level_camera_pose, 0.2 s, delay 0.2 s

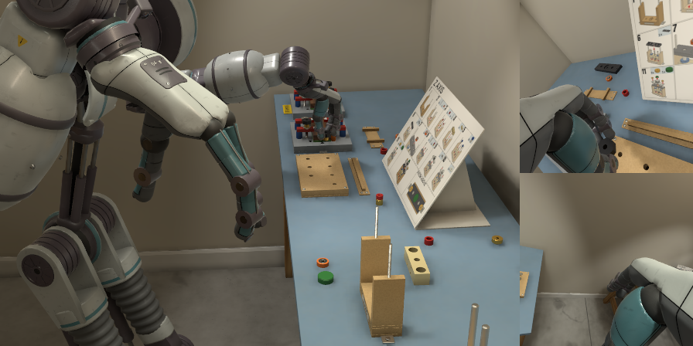R -81 344 672, 1 100 0, 85 -1 -53, 119, tips 21 -14 152, 30 130 154, 6 130 155. L 168 778 1942, 0 100 -1, -66 -1 -75, 24, tips 21 -36 153, 33 -79 155, 8 -81 154. Base. Camera 1696, -1 42 91, 100 3 0
R480586418501600500585499447119t500500500i500500500m500500500 L542694735500600499434499425024t500500500i500500500m500500500 B500500500

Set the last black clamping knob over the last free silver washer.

L538692761499600500469500405009t501491498i499505499m500505498
